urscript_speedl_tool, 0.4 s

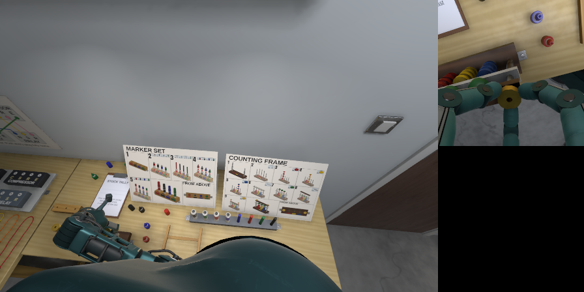R -415 752 183, 0 100 0, 62 0 -79, 22, tips 0 -21 152, 16 9 151, -16 9 151. Base. Head 25 52. Camera 1706, 0 79 62, 100 0 0

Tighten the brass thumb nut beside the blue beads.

speedl(in_tool([-0.001, -0.001, 0.000, 0.00, 0.00, 2.17]), a=5)
rq_move(245)
set_thumb([0.000, 0.019, -0.010])
set_index([-0.018, -0.010, -0.010])
set_middle([0.018, -0.012, -0.012])
set_base([0.000, 0.000, 0.000])
set_head([0.00, 0.00])
